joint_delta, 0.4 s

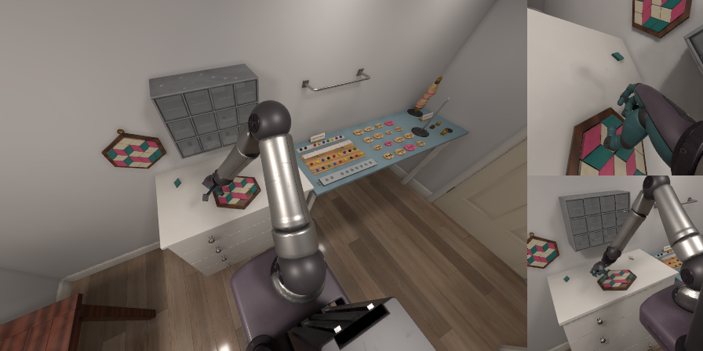R joints 9 51 25 106 30 -10 -66, 569 139 48, 7 -10 -99, 82 57 -1, 28, tips 16 17 107, 16 77 108, 6 43 74, -10 40 66, -22 39 59. Torso joints 766. Base. Camera 12 123 796, 57 -26 -78, -42 -91 0

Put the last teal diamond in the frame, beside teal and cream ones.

R255544296320597586511501t500500500i500500500m500500500r500500501l500500500 B500500500
